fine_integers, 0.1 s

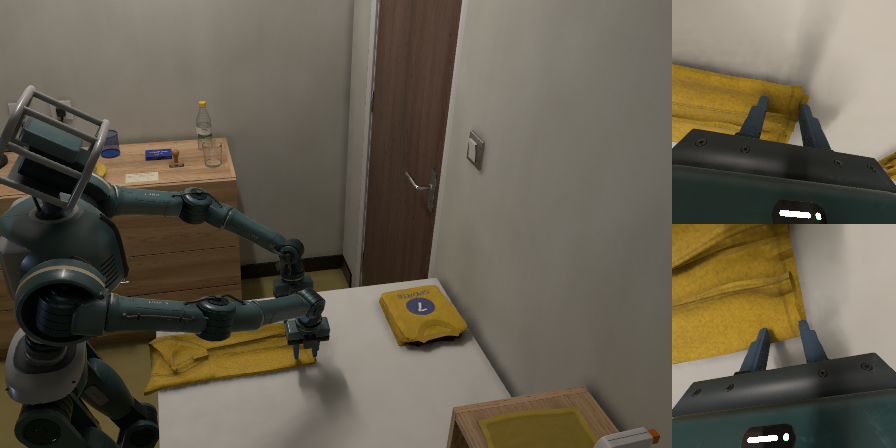R 594 -31 817, 0 21 -98, 100 -2 -1, 40. L 594 124 817, 0 -19 -98, 100 0 0, 42. Base. Camera 289 -1415 2077, 23 83 -51, 97 -24 3
59391,-3134,81730,-21244,-20874,-2203,3957,59405,12419,81687,21239,21159,-2052,4228,0,0,0

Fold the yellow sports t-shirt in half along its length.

59473,-3165,80790,-21253,-20877,-2347,3825,59501,12421,80762,21180,21120,-2063,4228,-14,11,1
